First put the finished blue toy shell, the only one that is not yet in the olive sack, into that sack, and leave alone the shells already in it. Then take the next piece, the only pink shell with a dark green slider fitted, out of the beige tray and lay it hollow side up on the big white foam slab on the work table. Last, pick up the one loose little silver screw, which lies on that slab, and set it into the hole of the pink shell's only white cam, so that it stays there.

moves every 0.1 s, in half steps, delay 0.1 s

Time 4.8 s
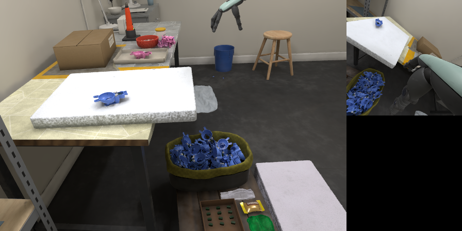C532 R557572544500600500400500509096t515488623i526605624m505606625r484606622l460602603e596504481

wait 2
Rr501490501l500498501
Rr504458494l505476507
Rr505437467l511447495
Rr504448447l512439467
Rr501476456l507460453
Rr500495478l502488465
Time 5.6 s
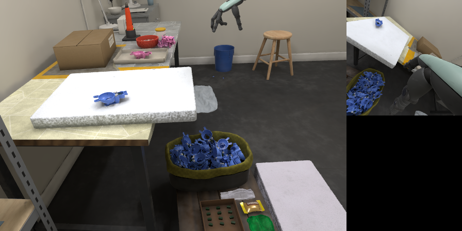C532 R557572544500600500400500509096t515488623i526605624m505606625r489540581l473540587e596504481

Rr500499493l499502484
Rr500500495l500501494
Rl500500496 B500495500
B500482500
B500466500
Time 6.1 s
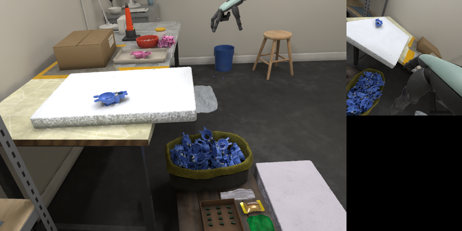C532 R557572545500600500400500509096t515488623i526605624m505606625r489540567l473537560e597504484

B500456499
B500455499
B500463500
B500478500
hold
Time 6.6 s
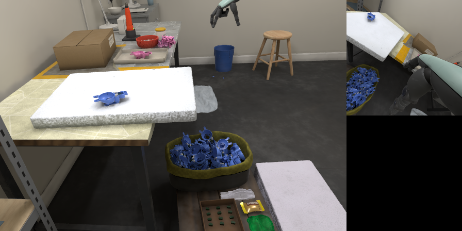C532 R559572568500600500400500509096t515488623i526605624m505606625r489540566l473537560e599504505

hold
hold
hold
hold
hold
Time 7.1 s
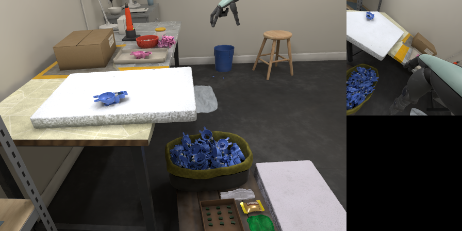C532 R559572567500600500400500509096t515488623i526605624m505606625r489540566l473537560e599504505

R478502486497508500500t500503501i500497501m500497500
R452506470496516498500t500506501i499494501m500493500
R430510454495520496500t500509501i499491501m500490500
R421508448495524496500i500495500m500495500
R415504443497524500500t500505500i500496500m500495500
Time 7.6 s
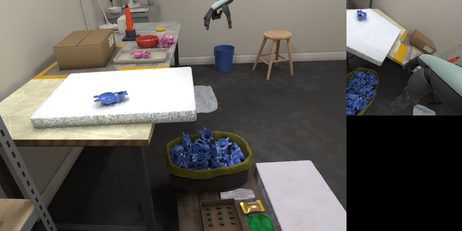C532 R545574559502600496403503524086t515496624i525597626m505598625r489540566l473537560e591512492

R413500439497522500500t500505501i500499500
R414494438500518500500t500516501i499492501m500491500r500500498l500500498
R416488437503514500500t500501500i500498500m500499500r500500499l500501500
R419488435503512500500t500507500i500497500m500496500r500500499l500500499
R418484436503510500500t500492499i500503499m500503500r500500501l500500501
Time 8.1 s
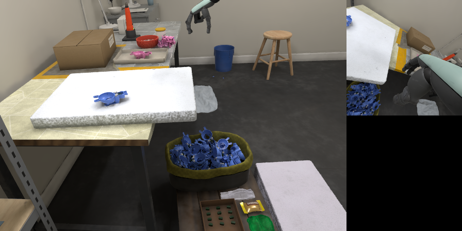C532 R521571541502600496408503540073t515505625i525592626m505592625r489540565l473538559e584519472

R418482433503508500500
R419482435504506502500
R421482434503504500500
R422484432501504502500
R421484434
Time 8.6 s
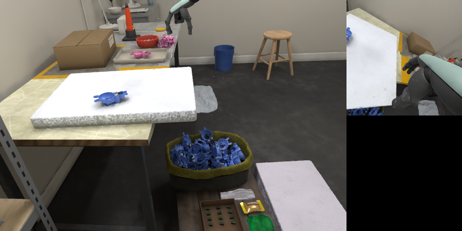C532 R499566522501600498411502545080t515499624i525594625m505594625r489540566l473538559e582521460

R421490434500502500500
R418490436500502500500
R419494435498502501500
R420496436498504501500
R419496438497504500500
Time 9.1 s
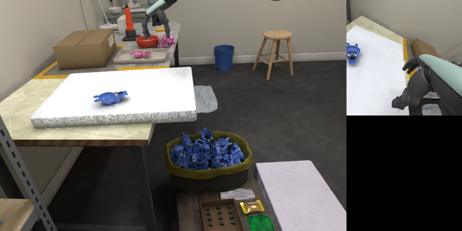C532 R476564504501600497412503547080t515499624i525594625m505594625r489540566l473538559e574521458

R419496435497506500500
R419496435500508500500
R421494434500510500500
R422488435500514500500
R429482438503516500500
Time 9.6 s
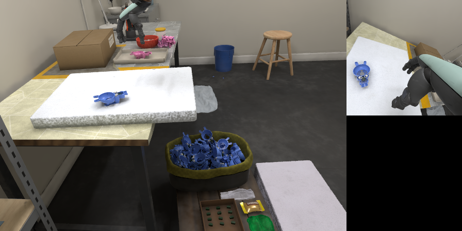C532 R454563485501600495416504554080t515499624i525594625m505594625r489540566l473538559e556515454

R434476439503518500500
R437472439504522499500
R440470440506522501500
R450472447506518501500
R464480464504514499500
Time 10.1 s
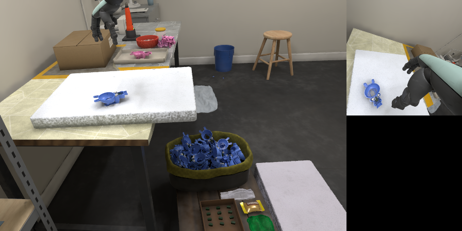C532 R437555469500600499428501569080t515499624i525594625m505594625r489540566l473538559e534503443

R479488481
R494498495500502500500
hold
hold
hold
R500508500e500508500
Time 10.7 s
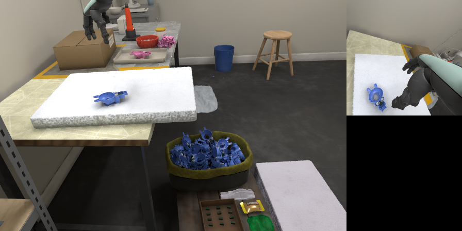C532 R434554466500600500430500571080t515499624i525594625m505594625r489540566l473538559e531500441

R500520500e500522500
R501534502e500536500
R500546500e500542500
R500554500e503544500
R500548500e503542500
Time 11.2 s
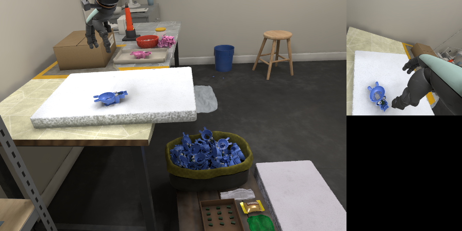C532 R434564466500600500430500571080t515499624i525594625m505594625r489540566l473538559e531510441

R500540500e500540500
R500536500e500540500
R500540500e500540500
R500542500e500540500
R500540500e500540500
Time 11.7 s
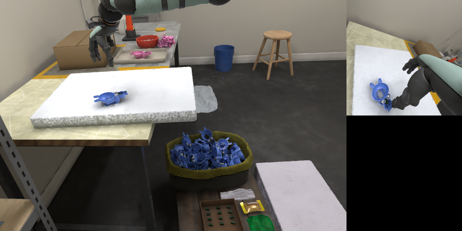C532 R434576466500600500430500571080t515499624i525594625m505594625r489540566l473538559e531521441

R500538500e500540500
R500536500e499540498
R500528500e496538498
R500514500e499524498
hold
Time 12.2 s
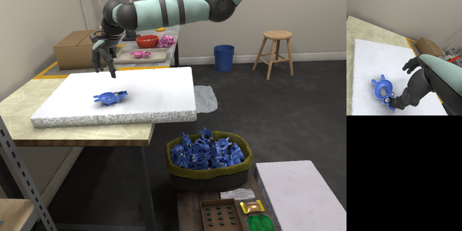C532 R435584466500600500430500571080t515499624i525594625m505594625r489540566l473538559e531531441

hold
hold
hold
R497520492
R492542486
R491556480500498500500
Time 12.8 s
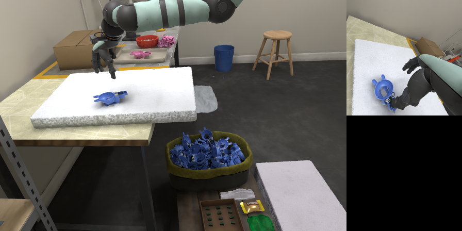C532 R434587465500600500430500571080t515499624i525594625m505594625r489540566l473538559e530530441

R489560478
R492564481500498500500
R495562489
R498550497
R500536500
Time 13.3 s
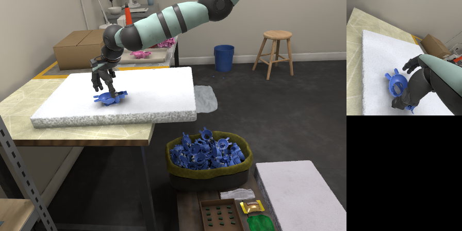C532 R432604461501600500429501570080t515499624i525594625m505594625r489540566l473538559e528528440

R498518501
hold
hold
hold
Rt500502500i500498500m500498500
Rt500506500i499494500m500495500
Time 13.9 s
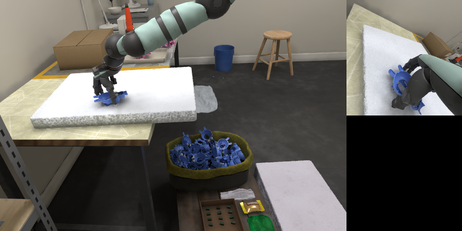C532 R432607461500600500429500570080t515499624i525594625m505594625r489540566l473538559e527527440

Rt500509500i499491500m500492500
Rt500511500i499489500m500490500
Rt500511500i499489500m500489500
Rt500509500i499495500m500495500
Rt500499500i500495500
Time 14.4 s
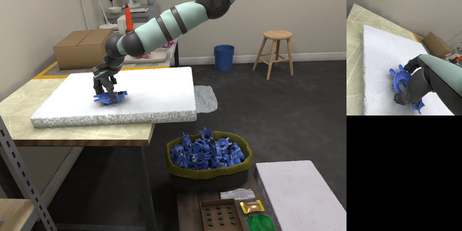C532 R432607461500600500429500570055t515511624i524581625m505582626r489540566l473538559e527527440

Rt500502500i500499500
Rt500507500i500497500m500496499r500501498l500500498
Rt501513499i500496500m500495499r500500497
Rm500495499l500500497
Rt501512499i500494500m500493499r500500497
Ri499493499m500492499r500500497l500500498
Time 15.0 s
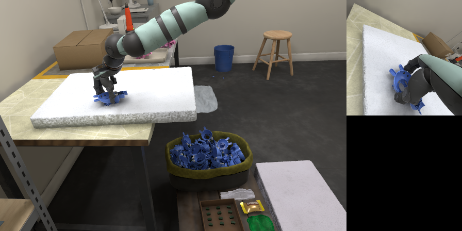C532 R432607461500600500429500570053t515513624i523580626m505582625r489540563l473538557e527527440

Rl500500498
Rm500493499r500500497l500500498
R500496500
R500474500i500495500r500501497l500501498
R504452502
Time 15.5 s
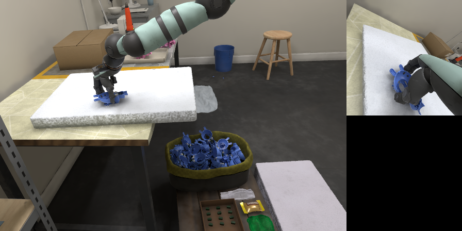C532 R432606461500600500429500570053t515512625i523579625m505581625r489540559l473538554e528528440

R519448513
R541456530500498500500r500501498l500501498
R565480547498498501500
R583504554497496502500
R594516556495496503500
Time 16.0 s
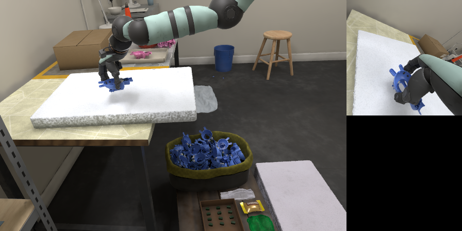C532 R442596468499600499428500569053t515512625i523579626m505581625r488542556l472539551e544540445

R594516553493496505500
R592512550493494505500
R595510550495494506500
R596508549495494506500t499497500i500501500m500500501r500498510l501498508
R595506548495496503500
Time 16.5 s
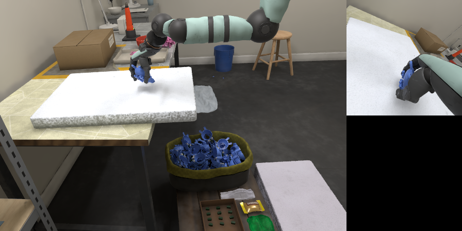C532 R469600483494600493424500565037t516523624i523575625m505575624r488542556l472539551e575552451

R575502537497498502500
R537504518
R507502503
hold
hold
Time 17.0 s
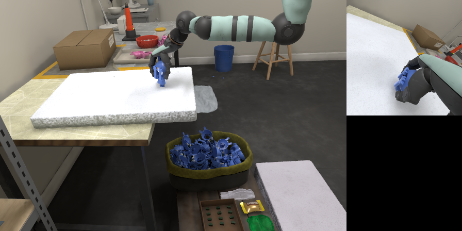C532 R481600489493599491423500564045t515517624i523577625m505577626r489540566l473537559e585553450

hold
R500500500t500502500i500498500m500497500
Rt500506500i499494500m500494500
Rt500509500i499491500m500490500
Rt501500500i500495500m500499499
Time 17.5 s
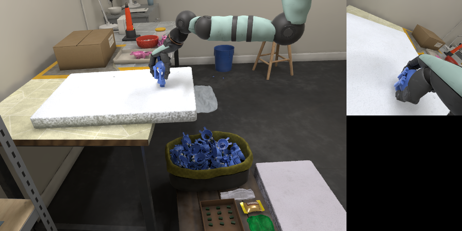C532 R482600489493599491423500564038t515520624i523573626m505573626r489540566l473537559e585553450

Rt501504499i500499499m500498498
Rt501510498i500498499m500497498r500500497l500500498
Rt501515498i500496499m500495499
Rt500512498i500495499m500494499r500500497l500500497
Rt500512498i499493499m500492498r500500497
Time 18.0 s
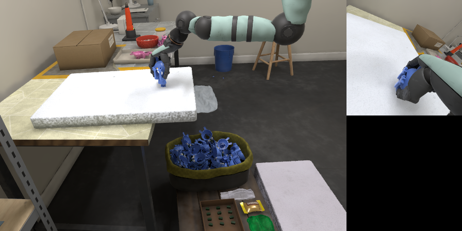C532 R482600489493599491423500564035t515523624i523573625m505573625r489540563l473537557e585553450

Ri499492499l500500498
Rr500500497l500500498
R500496500r500501497l500500498
R500482500
R501468502r500501497l500501498
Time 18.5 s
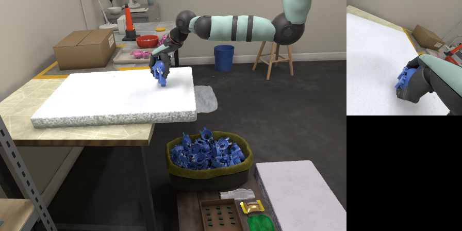C532 R482598489493599491423500564035t515522624i523572625m505573625r488541559l473537554e585553450

R507456503
R517454507502502499500
R542468517502504499500r500501499l500501499
R564484528502504496500
R578496533502506496500
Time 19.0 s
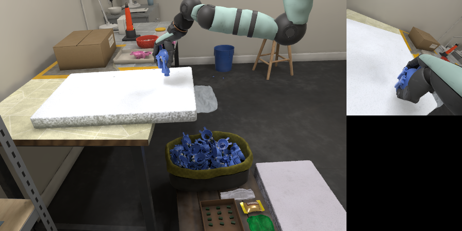C532 R491589493494600493425500566035t515522624i523572625m505573625r488542556l473539552e589553449

R575498533503506498500r500501500l500501499
R578502533503506498500
R576500534502506496500
R576500534502506496500
R570500533503506498500
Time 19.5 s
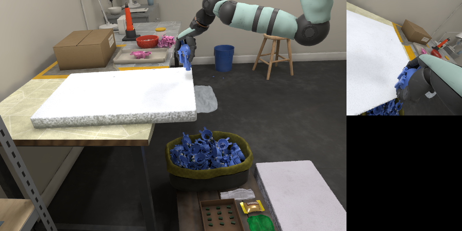C532 R512588503496600495429501570035t515522624i523572625m505573625r488543556l472540551e602552442

R564502528503506498500
R556500524503506498500
R552500525
R548502522502504499500
R547500521502504499500
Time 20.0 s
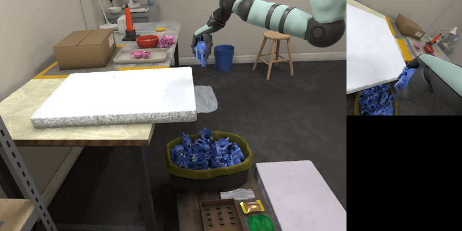C532 R528589510498600498432500574035t515522624i523572625m505573625r488543556l472540551e604551432

R544500518500504497500
R541500520500504497500
R540500518502502499500
R539500517502502499500
R532500514500502497500
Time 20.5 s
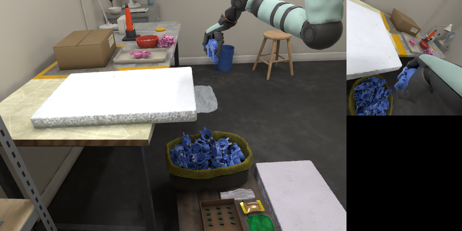C532 R540589515499600499435500576035t515522624i523572625m505573625r488543556l472540551e599550428

R526498513500502497500
R520500510502502499500
R511500505
hold
hold
